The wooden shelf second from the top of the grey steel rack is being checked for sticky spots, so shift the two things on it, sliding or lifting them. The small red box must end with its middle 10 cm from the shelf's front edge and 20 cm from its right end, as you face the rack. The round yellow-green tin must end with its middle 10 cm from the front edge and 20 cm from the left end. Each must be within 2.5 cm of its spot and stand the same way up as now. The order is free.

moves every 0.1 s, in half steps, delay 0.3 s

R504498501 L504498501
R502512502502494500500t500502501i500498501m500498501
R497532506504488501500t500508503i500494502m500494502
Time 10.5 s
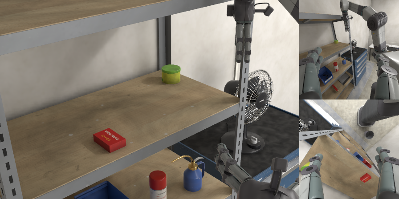C526 R563596529500600500492500400126t500425646i512574647m488574647e611584461 L545602390516507598597515483126t500575645i512426647m488426647e551684301

R492554511508478501500t500504501i500497501m500497501
R489568516512470502500t500509503i500494502m500494502
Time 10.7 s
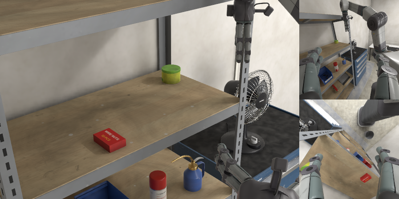C526 R563596529500600500492500400126t500425646i512574647m488574647e611584461 L545602390516507598597515483126t500575645i512426647m488426647e551684301

R488572520516464501500t500513503i500490503m500490503e513500472
R490568523516464499500t500496498i500503499m500503499
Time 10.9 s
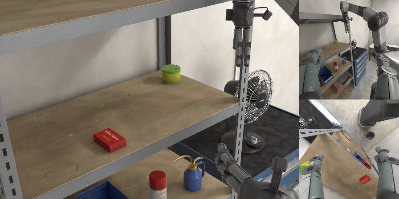C526 R562601530500600502497502400125t500429647i512571648m488571648e611584459 L545602390516507598597515483126t500575645i512426647m488426647e551684301

R490560525514464498500
R489556527514464498500t500489496i500508497m500508497
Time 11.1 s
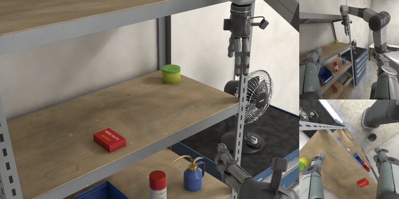C526 R560609532499600506509506401119t500432648i512569648m488569648e612584456 L545602390516507598597515483126t500575645i512426647m488426647e551684301

R487554528517464497500
R487552530517464497500e484508485
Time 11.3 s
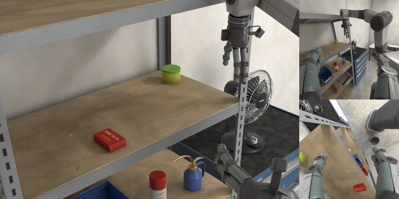C526 R559616534498599512522512403115t500435649i512567649m488567649e613584453 L545602390516507598597515483126t500575645i512426647m488426647e551684301

R484550532517464495500
R484544534517466495500
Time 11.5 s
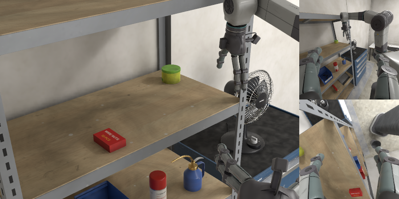C526 R558620537497599515532515406126t500428646i512571648m488571648e614584453 L545602390516507598597515483126t500575645i512426647m488426647e551684301

R481542537517464493500
R481540541517464493500
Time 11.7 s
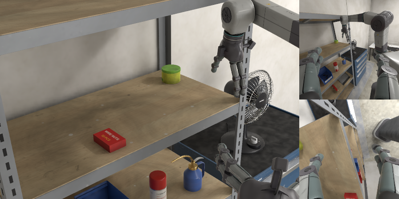C526 R556627541496598522546521414126t500427645i512572647m488572647e613585451 L546602390516507598597515483126t500575645i512426647m488426647e551684301

R478538545517466493500
R475532550518466491500
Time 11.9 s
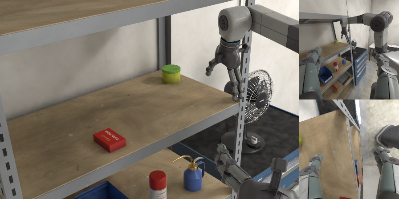C526 R553632544495596527557525422126t500427645i512573647m488573647e612585451 L545602390516507598597515483126t500575645i512426647m488426647e551684301

R472528554518466491500e470506523
R470520558518468489500
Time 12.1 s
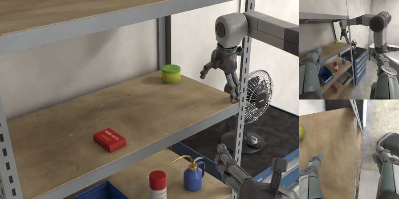C526 R551636549494594532567527431126t500427645i512573647m488573647e611585453 L545602390516507598597515483126t500575645i512426647m488426647e551684301

R467514561520468489500
R464508565520468487500
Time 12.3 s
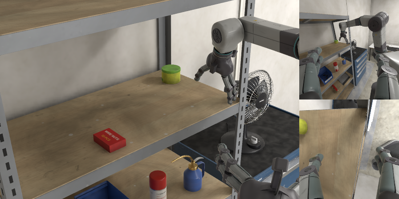C526 R548639554493593537576529442126t500427645i512573647m488573647e610585456 L546602390516507598597515483126t500575645i512426647m488426647e551684301

R466504567518468487500e459516538
R465500571519468485500e457520539
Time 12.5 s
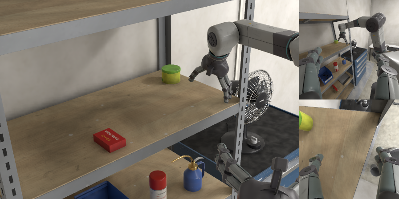C526 R544642560493590542583529453126t500427645i512573647m488573647e607586458 L545602390516507598597515483126t500575645i512426647m488426647e551684301

R463496573519468485500
R461492570519470485500
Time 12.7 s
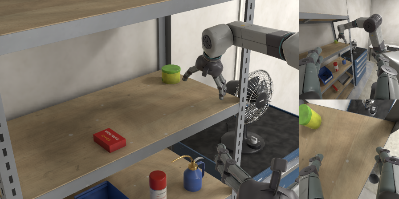C526 R541642565492588546588528462126t500427645i512573647m488573647e604586462 L545602390516507598597515483126t500575645i512426647m488426647e551684301

R461488574519470483500
R458486576521470481500
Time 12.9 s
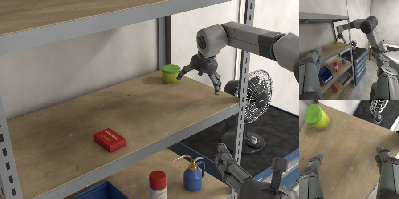C526 R537643573491586551593525474126t500427645i512573647m488573647e600588466 L546602390516507598597515483126t500575645i512426647m488426647e551684301

R458486578520472481500
R453486583520470481500
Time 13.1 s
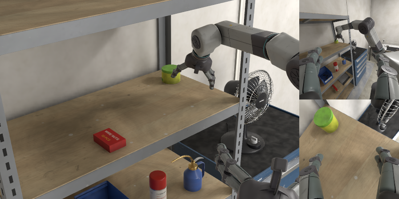C526 R532642582490582556597519489126t500427645i512573647m488573647e597590472 L545602390516507598597515483126t500575645i512426647m488426647e551684301

R455488582517474483500
R461494570512482488500
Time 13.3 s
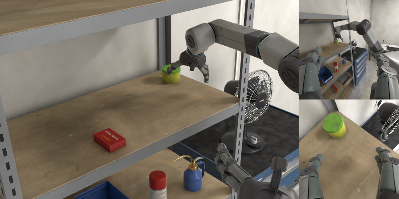C526 R527641590489579560599513500126t500427645i512573647m488573647e594592478 L545602390516507598597515483126t500575645i512426647m488426647e551684301

R470496554509490493500
R479498537505494497500
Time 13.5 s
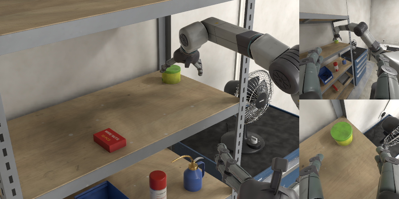C526 R522639599489576564599506511126t500427645i512573647m488573647e591596486 L545602390516507598597515483126t500575645i512426647m488426647e551684301

R488498520
hold
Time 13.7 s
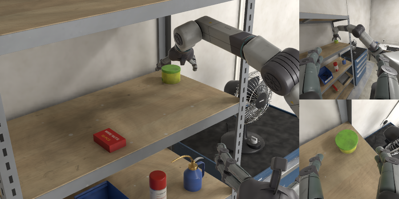C526 R518639606488574566599501517126t500427645i512573647m488573647e588600493 L545602391516507598597515483126t500575645i512426647m488426647e551684301

hold
hold
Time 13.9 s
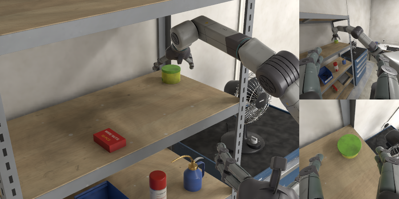C526 R516639610488574567598500518126t500427645i512573647m488573647e586604498 L545602391516507598597515483126t500575645i512426647m488426647e551684301

hold
hold
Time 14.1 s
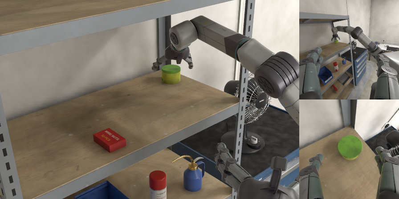C526 R515640611488574567598499518126t500427645i512573647m488573647e585605500 L545602391516507598597515483126t500575645i512426647m488426647e551684301

hold
R505494497
